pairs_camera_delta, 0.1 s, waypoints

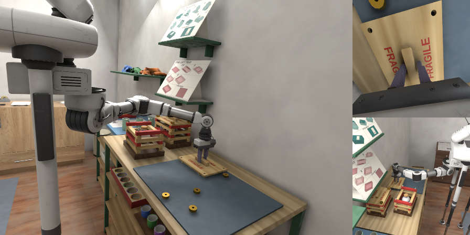R 143 233 1083, -9 97 21, -83 5 -55, 29. Base. Camera 490, 9 -97 -21

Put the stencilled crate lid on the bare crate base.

position x=+0 y=+0 z=+0 rotation rx=+0.5 ry=-0.3 rz=+0.1 grip=-21 | base forward=-1 left=+0 turn_left=+0.0
